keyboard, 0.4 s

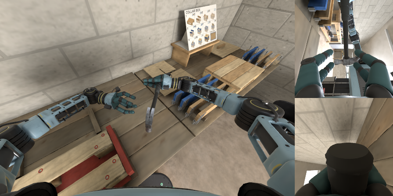R 3 410 469, -98 2 19, 1 100 -6, 0, tips 18 23 127, 19 32 141, -19 12 140, -19 -11 140. L -71 413 296, 96 0 -27, 0 -100 0, 49, tips 19 33 131, 19 -33 131, -19 -32 131, -19 33 131. Base. Head 0 50. Camera 592, 0 77 63, 100 0 0

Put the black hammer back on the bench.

R> thumb 1 0 0 middle 0 2 1 L> d13 f1 s2
